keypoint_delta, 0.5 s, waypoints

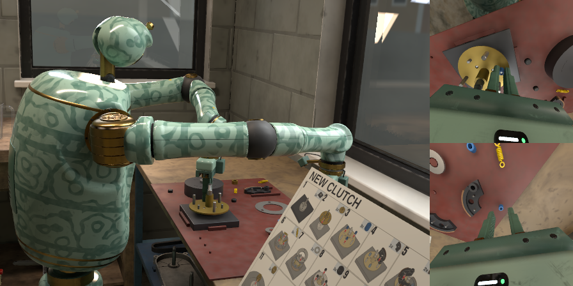R 328 516 1335, 0 100 0, 45 0 89, 28. L 3 512 1425, 0 100 0, 21 0 98, 10. Base. Camera 571, 1 24 97, 100 -5 0

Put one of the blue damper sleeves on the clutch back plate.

R499523499501499501501499501 L500501500503501515497501486 B500500500
